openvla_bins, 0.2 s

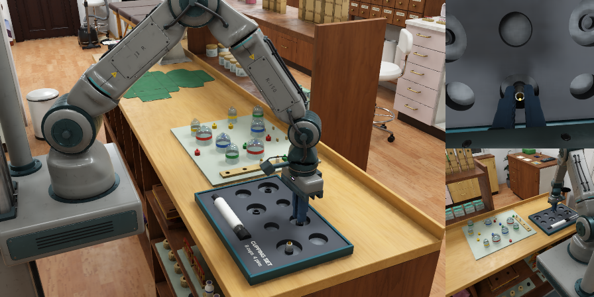R 184 159 1061, 3 90 43, -37 -39 84, 10. Base. Camera 649, -2 -90 -44

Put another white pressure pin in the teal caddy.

128 127 127 128 128 128 0 128 128 128
